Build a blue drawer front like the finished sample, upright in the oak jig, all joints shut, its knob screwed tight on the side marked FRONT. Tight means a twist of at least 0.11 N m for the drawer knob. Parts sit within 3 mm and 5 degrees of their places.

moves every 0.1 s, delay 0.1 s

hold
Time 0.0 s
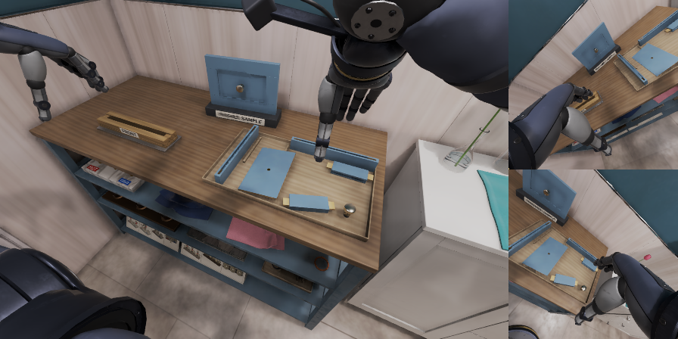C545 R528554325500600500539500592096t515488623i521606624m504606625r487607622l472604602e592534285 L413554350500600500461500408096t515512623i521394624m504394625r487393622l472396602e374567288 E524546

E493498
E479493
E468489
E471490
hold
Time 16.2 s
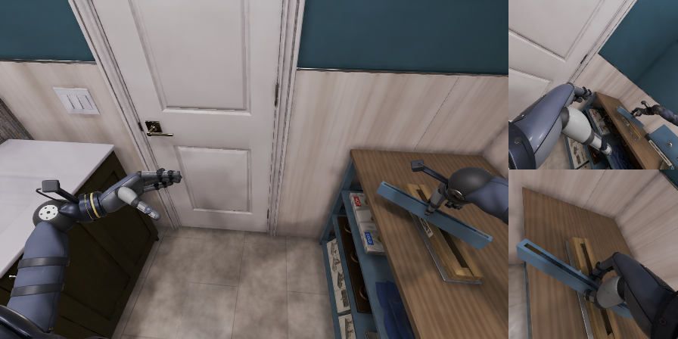C543 R630637355500600500573500568013t516531624i524559626m507560625r490543556l478542551e626567260 L446603340597519487484512402096t515512623i521394624m504394625r487393622l472396602e405627249 E516543

B536500500
B524500500
B511500499
B502500491
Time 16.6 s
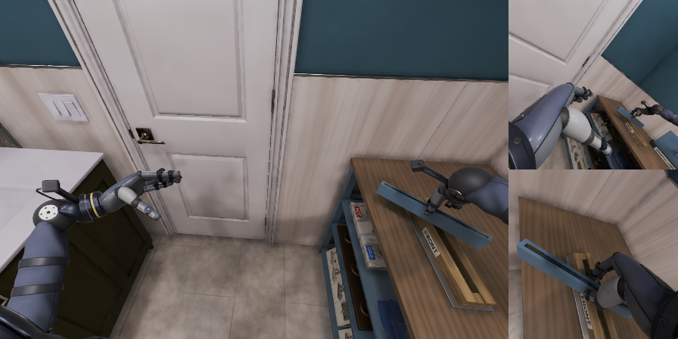C543 R630637355500600500573500568013t516531624i524559626m507560625r490543556l478542551e626567259 L446603339597519486484512402096t515512623i521394624m504394625r487393622l472396602e405626247 E516543

B499500475
R501498497 B499500457
R503501499 L503500501 B500500445
B500500439
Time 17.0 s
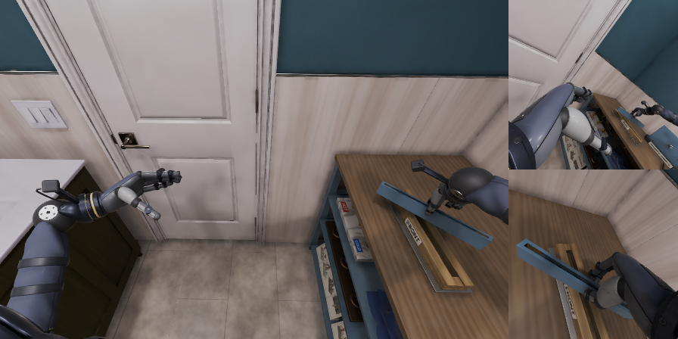C543 R630636355500600500573500568013t516531624i524559626m507560625r490543556l478542551e626567264 L446603340597519487484512402096t515512623i521394624m504394625r487393622l472396602e405627247 E516543

R501500499 B500500440
B500500447
B500500461
R498499501 B500500480
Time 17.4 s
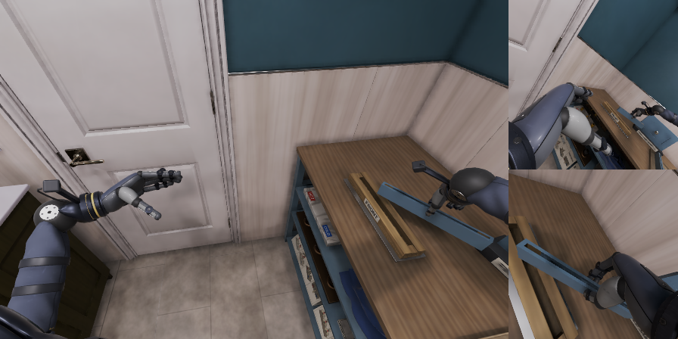C543 R630636355500600500573500568013t516531624i524559626m507560625r490543556l478542551e626567262 L446603340597519487484512402096t515512623i521394624m504394625r487393622l472396602e405627248 E516543

L498500500
R497499503 L497500500
L498500500
hold
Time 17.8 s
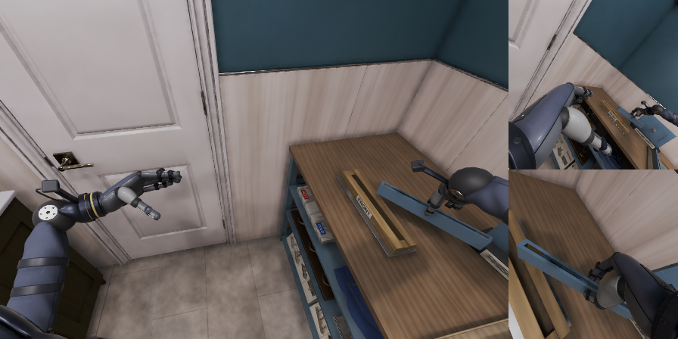C543 R630636355500600500573500568013t516531624i524559626m507560625r490543556l478542551e627567260 L446603339597519487484512402096t515512623i521394624m504394625r487393622l472396602e405627249 E516543

Rm499492497
hold
hold
hold
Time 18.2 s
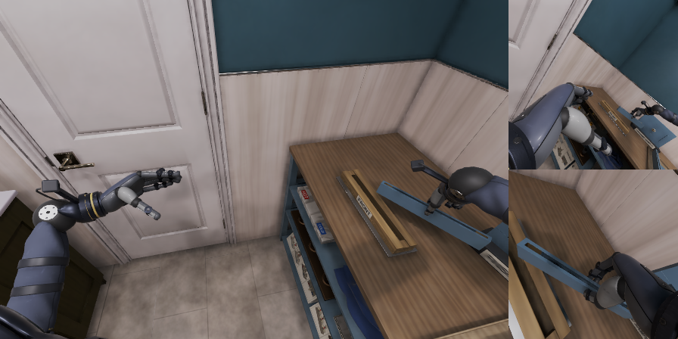C543 R630636355500600500573500568013t516531624i524559626m506560625r490543556l478542551e626567261 L446603340597519487484512402096t515512623i521394624m504394625r487393622l472396602e405627249 E516543

hold
hold
R498499500502503498500
R495499502504506496500
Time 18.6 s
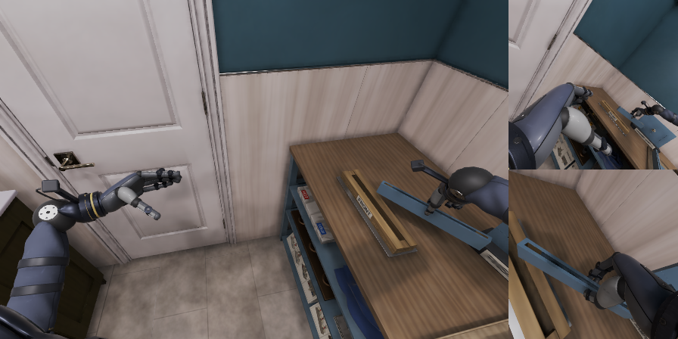C543 R630636355500600501573499568013t516531624i524559626m506560625r490543556l478542551e626567261 L446603340597519487484512402096t515512623i521394624m504394625r487393622l472396602e405627249 E516543

R490498504506508494500
R486497507507511493500
R480497512507513493500
R475498518506514494500
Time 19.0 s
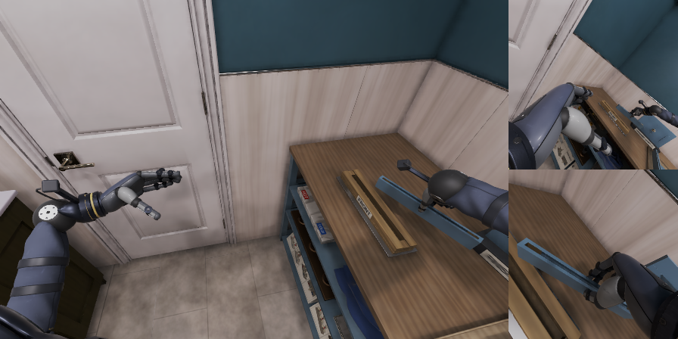C543 R627636357509599508580488558013t516531624i524559626m506560625r490543556l478542551e624568263 L446603340597519487484512402096t515512623i521394624m504394625r487393622l472396602e405627249 E516543

R471498523505515494500
R467498527503516494500e461506542
R466497529501516496500e453504545
R469497529500516497500
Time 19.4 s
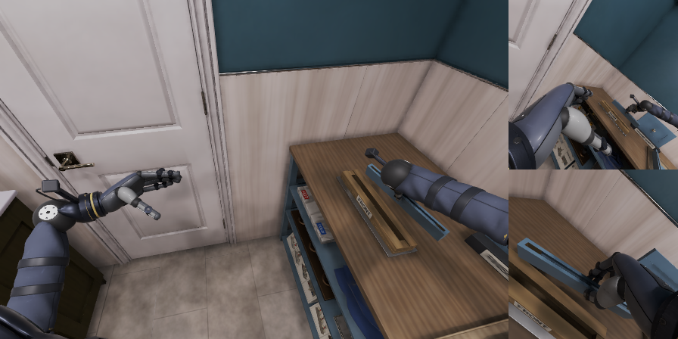C543 R615635367519597512590477538013t516531624i524559626m506560625r490543556l478542551e612572278 L446603340597519487484512402096t515512623i521394624m504394625r487393622l472396602e405627249 E516543

R476507523499513498500t502521493
R484518515498508499500
R494521507499504499500
R499519502
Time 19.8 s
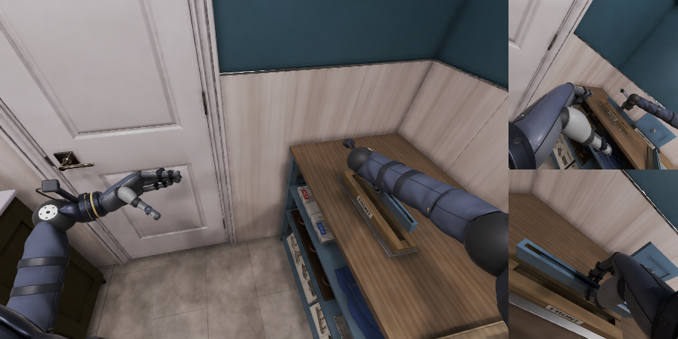C543 R604639377524597506595475520013t515531624i524559626m506560625r490543556l478542551e591576292 L446603340597519487484512402096t515512623i521394624m504394625r487393622l472396602e406627249 E516543

R501511500
R500504499
hold
hold
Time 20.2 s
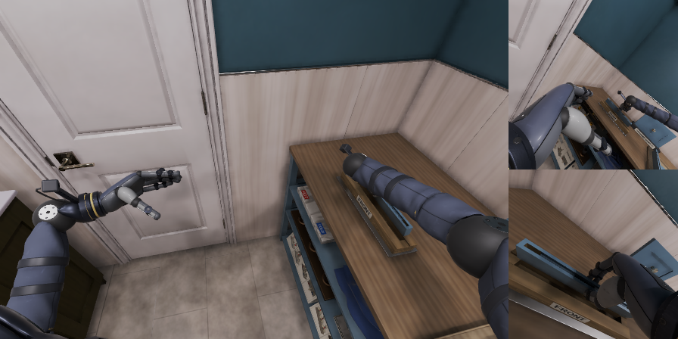C543 R604644377525597506595474520013t515531624i524559626m506560625r490543556l478542551e586579293 L446603340597519487484512402096t515512623i521394624m504394625r487393622l472396602e405627249 E516543

R499504499
R498509499
R496509499501501500500
R494505499
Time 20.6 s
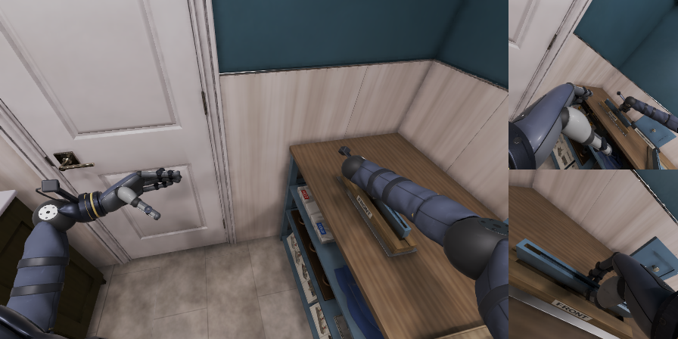C543 R603646377525597506595474519013t515531624i524559626m506560625r490543556l478542551e585580293 L446603340597519487484512402096t515512623i521394624m504394625r487393622l472396602e405627249 E516543

R495502498500500502500
R497501499500500504500
R502501500499500508500
R504501500499500511500
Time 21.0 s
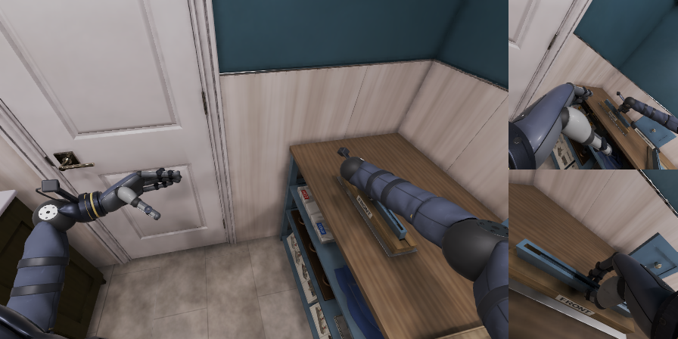C543 R602647376521598507596478519013t515531624i524559626m506560625r490543556l478542551e585581293 L446603340597519487484512402096t515512623i521394624m504394625r487393622l472396602e405627249 E516543

R505501500498499513500
R505501501498499513500
R505501499500500510500
R504502498501500506500
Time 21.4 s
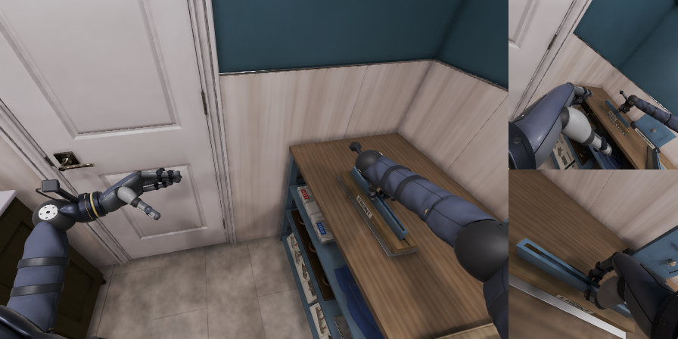C543 R603648377503600504598496519013t515531624i524559626m506560625r490543556l478542551e589580292 L446603340597519487484512402096t515512623i521394624m504394625r487393622l472396602e405627249 E516543

R503502496501500503500
R502500496
R501502498498500500500
R500505500496500500500
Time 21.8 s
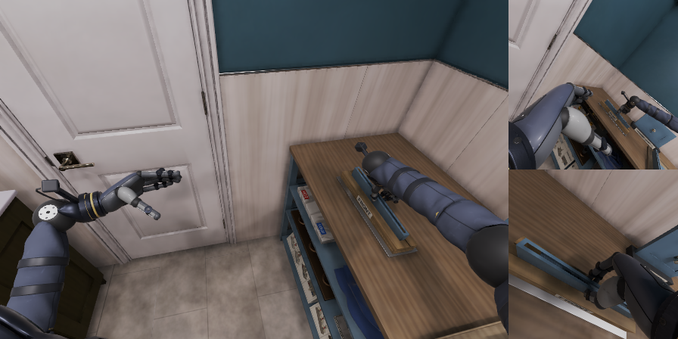C543 R604649375499600505598500520013t516531624i524559626m506560625r490543556l478542551e592581290 L446603340597519487484512402096t515512623i521394624m504394625r487393622l472396602e405627249 E516543

R500508501496500499500
R500508502
R500505501
hold
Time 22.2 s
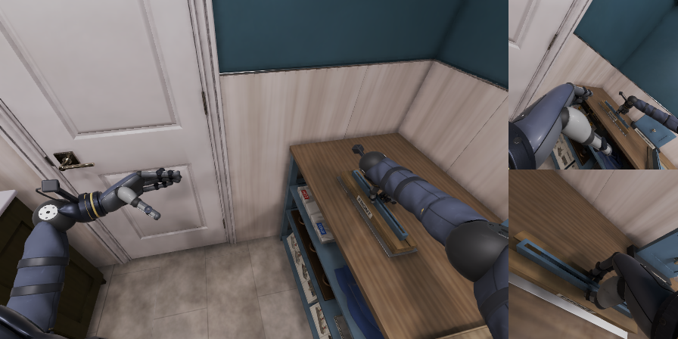C543 R605652376499600501598500520013t515531624i524559626m506560625r490543556l478542551e586582292 L446603340597519487484512402096t515512623i521394624m504394625r487393622l472396602e405627249 E516543

hold
hold
Li501500500r500508501l500501501
Li502500500m501500500r500538496l502520507
Lm502500500r502563471l505552498
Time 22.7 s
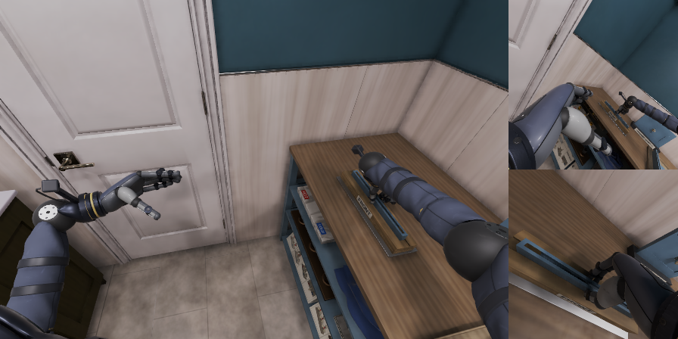C543 R604652376500600501598500520013t515531624i524559626m506560625r490543556l478542551e586582293 L446603340597519487484512402096t515512623i521394624m504394625r487395622l472396602e405627249 E516543

Li502500500r502554450l507563471
Lr502528451l505542452
Lr501505472
Ll500500482
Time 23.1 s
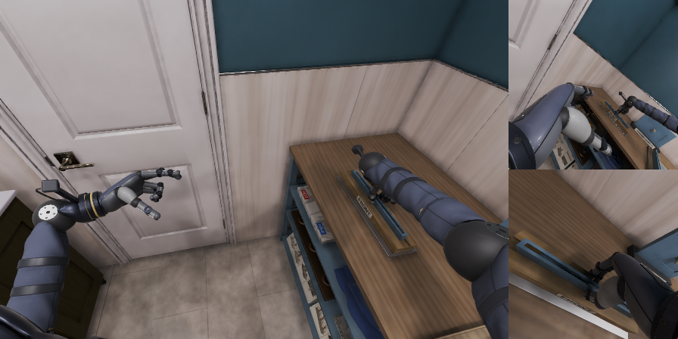C543 R604652376500600501598500520013t515531624i524559626m506560625r490543556l478542551e586582293 L446603340597519487484512402096t515512623i524395624m506394625r489460576l479462579e405627249 E516543

Lr500499497
Rt501510498i499493498m500496499 Lr500500499l501500498
R500500500t500499500i500499500m500499500 Lr500500499
Rt500499500i500502500m500502500
Rt500498500i500503500m500503500
